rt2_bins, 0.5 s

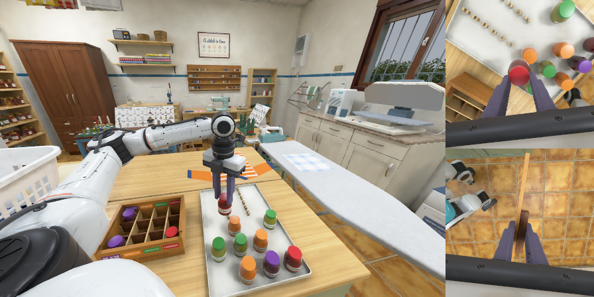R 339 -300 296, 0 -1 -100, 73 -69 0, 19. L 412 346 179, 1 0 -100, 20 -98 1, 38. Base. Head 46 25. Camera 134 66 544, 63 65 -42, 72 -70 0

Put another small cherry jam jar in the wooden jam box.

0 128 128 128 128 128 128 255 78 210 127 128 128 128 252 128 128 128 128 128
